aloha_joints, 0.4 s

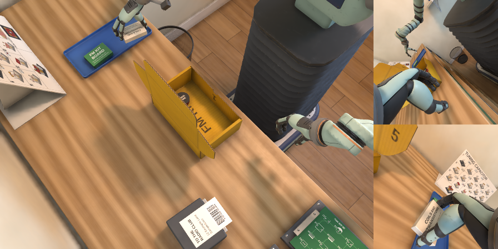R joints 30 61 -23 114 69 -97 83, 498 -328 108, 0 0 -100, 98 -22 0, 72, tips 13 -5 105, 18 81 106, 4 80 105. L joints 28 66 -18 116 123 -88 -25, 398 242 130, 12 0 -99, -2 100 0, 35, tips 13 -15 104, 18 -63 105, 3 -63 105. Torso joints 285. Base. Camera 816 319 979, -25 -31 -92, -76 65 -1
[0.482, 1.154, -0.314, 2.031, 2.139, -1.537, -0.443, 0.43, 0.013, -0.015, 0.104, 0.018, -0.063, 0.105, 0.003, -0.063, 0.105, 0.528, 1.069, -0.394, 1.989, 1.196, -1.693, 1.441, 0.90, 0.013, -0.005, 0.105, 0.018, 0.081, 0.106, 0.004, 0.080, 0.105, 0.285, 0.000, 0.000, 0.000]

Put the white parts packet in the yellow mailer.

[0.481, 1.155, -0.312, 2.033, 2.139, -1.536, -0.443, 0.43, 0.013, -0.016, 0.104, 0.018, -0.063, 0.105, 0.003, -0.063, 0.105, 0.700, 0.878, -0.566, 2.026, 1.178, -1.911, 1.650, 0.72, 0.013, 0.006, 0.107, 0.018, 0.074, 0.107, 0.004, 0.074, 0.105, 0.285, 0.000, 0.000, 0.000]
